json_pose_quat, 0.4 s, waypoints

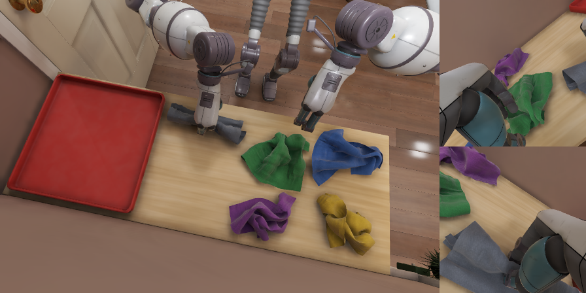R 687 -228 27, 0 0 -100, 99 -12 0, 0, tips 21 44 153, 30 62 155, 6 61 154. L 649 38 134, 0 1 -100, -98 19 0, 38, tips 21 -29 153, 30 -87 155, 6 -87 155. Base. Camera 980 -177 765, -29 -1 -96, -14 99 3
{"right": {"position": [0.687, -0.228, 0.027], "rotation": [0.001, 0.748, 0.663, -0.002], "gripper": 0.000, "thumb": [0.021, 0.044, 0.153], "index": [0.030, 0.062, 0.155], "middle": [0.006, 0.061, 0.154]}, "left": {"position": [0.649, 0.038, 0.134], "rotation": [0.001, -0.638, 0.770, 0.003], "gripper": 0.038, "thumb": [0.021, -0.029, 0.153], "index": [0.030, -0.087, 0.155], "middle": [0.006, -0.087, 0.155]}, "base": [0.000, 0.000, 0.000]}

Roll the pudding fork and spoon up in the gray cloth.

{"right": {"position": [0.688, -0.229, 0.023], "thumb": [0.023, 0.064, 0.146], "index": [0.029, 0.049, 0.149], "middle": [0.006, 0.055, 0.152]}, "left": {"thumb": [0.022, -0.029, 0.153]}}
